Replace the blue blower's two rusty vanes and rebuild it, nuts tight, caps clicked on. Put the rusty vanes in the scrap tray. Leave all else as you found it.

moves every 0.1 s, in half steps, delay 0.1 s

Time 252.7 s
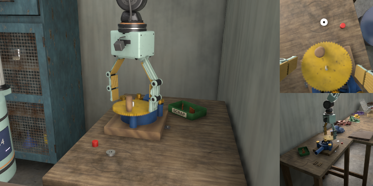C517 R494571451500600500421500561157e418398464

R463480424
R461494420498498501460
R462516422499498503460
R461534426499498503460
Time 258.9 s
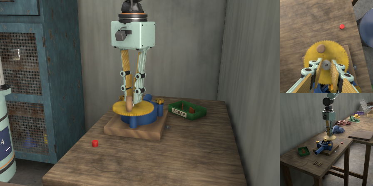C517 R495566452500600500419500559025e414396465

R500516500
R500516500
R500512500
hold
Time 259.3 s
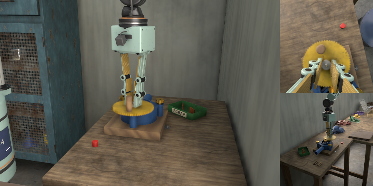C517 R495569452500600500419500559025e416397465

hold
R500504500500500500519
hold
hold
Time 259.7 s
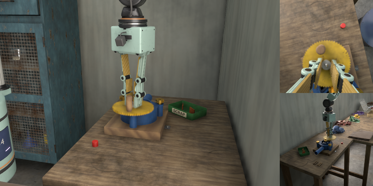C517 R495569452500600500419500559026e417397465

hold
hold
hold
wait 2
R500480500500500500494
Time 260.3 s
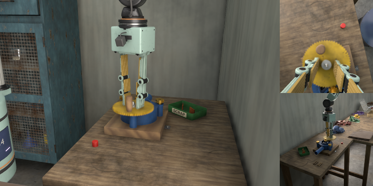C517 R495569452500600500419500559044e417397465

R497454499
R495424497
R492408494
R481408487
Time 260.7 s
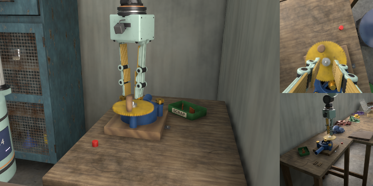C517 R494558452501600500419501559038e410393466

R470424480
R457464472
R446502465
R442542458
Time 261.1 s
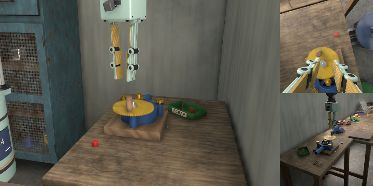C517 R487545447501600500419501559038e397387466

R443566460
R448582462
R452584467
R455588471
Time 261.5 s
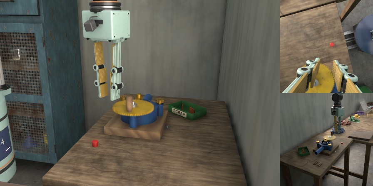C517 R475560439501600501419500559038e397388461

R460590473
R465592478
R470588480
R481570487
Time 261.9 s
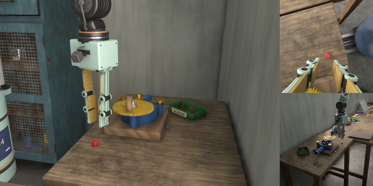C517 R467580433500600501419500559038e407393453

R489548493
R496524499
hold
R500498500
